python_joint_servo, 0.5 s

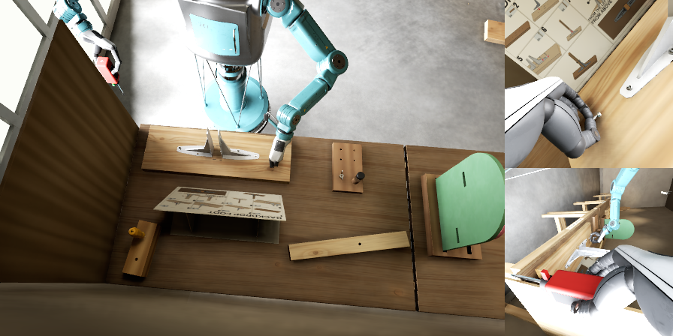R joints 67 92 -51 119 128 -50 -98, 450 -311 262, 68 14 -72, -18 98 2, 36, tips 16 19 124, 21 70 125, 4 71 125. L joints 40 58 -39 100 44 -61 33, 546 363 39, 0 1 -100, -100 0 0, 0, tips 17 -39 106, 19 -52 108, 7 -44 65. Torso joints 289. Base. Camera 1032 396 1294, -32 -8 -94, -27 96 1
right.servo_j([1.167, 1.606, -0.886, 2.083, 2.231, -0.873, -1.715])
right.gripper.move(0.036)
right.move_thumb(0.016, 0.019, 0.124)
right.move_index(0.021, 0.070, 0.125)
right.move_middle(0.004, 0.071, 0.125)
left.servo_j([0.707, 1.009, -0.672, 1.744, 0.767, -1.062, 0.570])
left.gripper.move(0.000)
left.move_thumb(0.017, -0.039, 0.106)
left.move_index(0.019, -0.052, 0.108)
left.move_middle(0.007, -0.044, 0.065)
torso.move(0.289)
base.move(0.000, 0.000, 0.000)

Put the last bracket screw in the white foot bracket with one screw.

right.servo_j([1.168, 1.607, -0.885, 2.084, 2.231, -0.875, -1.712])
right.gripper.move(0.021)
right.move_thumb(0.018, 0.052, 0.114)
right.move_index(0.020, 0.048, 0.118)
right.move_middle(0.005, 0.060, 0.122)
left.servo_j([0.757, 1.046, -0.697, 1.605, 1.157, -0.927, -0.015])
left.move_thumb(0.018, -0.041, 0.105)
left.move_index(0.020, -0.049, 0.106)
left.move_middle(0.007, -0.045, 0.064)
